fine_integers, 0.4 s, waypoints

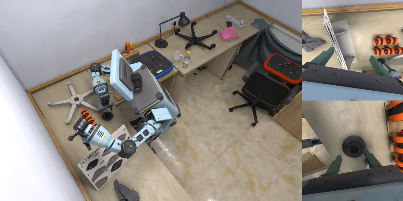R 373 -109 842, -1 1 -100, 99 13 0, 68. L 571 239 1081, 0 0 -100, 0 -100 0, 110. Base. Camera 483 898 2333, -28 -53 -80, -92 38 7
37296,-10919,84203,-20693,-23480,-91,6845,57112,23948,108071,31392,-1,14,11000,0,0,0

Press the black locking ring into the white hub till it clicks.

37819,-11235,77824,-20690,-23478,43,6845,57095,23942,108043,31391,1,13,11000,2,2,0
